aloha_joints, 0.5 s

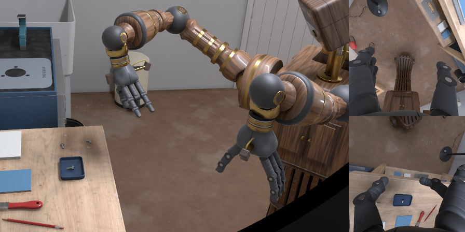R joints 3 114 92 -48 94 120, 425 -511 192, -5 30 -95, 46 85 25, 66, tips 0 -50 145, 23 101 131, 0 33 135, -23 101 131. L joints 114 -20 2 9 -115 112, 667 -2 289, 0 0 -100, 0 -100 0, 126, tips 0 76 145, 23 -74 147, 0 -74 147, -23 -74 147. Torso joints 609. Camera 1606 293 994, -76 -41 -50, -52 85 9
[1.990, -0.348, 0.041, 0.154, -2.004, 1.955, 1.00, 0.000, 0.076, 0.145, 0.023, -0.074, 0.147, 0.000, -0.074, 0.147, -0.023, -0.074, 0.147, 0.051, 1.992, 1.609, -0.841, 1.640, 2.097, 0.52, 0.000, -0.050, 0.145, 0.023, 0.101, 0.131, 0.000, 0.033, 0.135, -0.023, 0.101, 0.131, 0.609]

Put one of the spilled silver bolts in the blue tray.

[1.990, -0.347, 0.041, 0.153, -2.004, 1.955, 1.00, 0.000, 0.076, 0.145, 0.023, -0.074, 0.147, 0.000, -0.074, 0.147, -0.023, -0.074, 0.147, -0.187, 1.947, 1.357, -0.815, 1.530, 2.168, 0.26, 0.000, -0.030, 0.129, 0.023, 0.102, 0.130, 0.000, 0.020, 0.130, -0.023, 0.102, 0.130, 0.609]
